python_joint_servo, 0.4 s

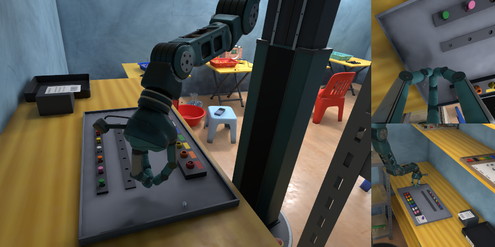R joints -21 18 63 7 -41 168, 507 175 58, 0 0 -100, -87 -48 0, 4, tips 0 -10 152, 9 5 153, -9 5 152. Torso joints 826. Base. Camera 671 536 394, -50 -74 -46, -84 54 5
arm.servo_j([-0.372, 0.310, 1.097, 0.127, -0.714, 2.940])
arm.gripper.move(0.004)
arm.move_thumb(0.000, -0.010, 0.152)
arm.move_index(0.009, 0.005, 0.153)
arm.move_middle(-0.009, 0.005, 0.152)
torso.move(0.826)
base.move(0.000, 0.000, 0.000)

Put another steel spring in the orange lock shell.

arm.servo_j([-0.318, -0.007, 1.530, 0.159, -0.839, 2.888])
arm.gripper.move(0.000)
arm.move_thumb(0.000, -0.008, 0.151)
arm.move_index(0.004, 0.002, 0.150)
arm.move_middle(-0.004, 0.002, 0.150)
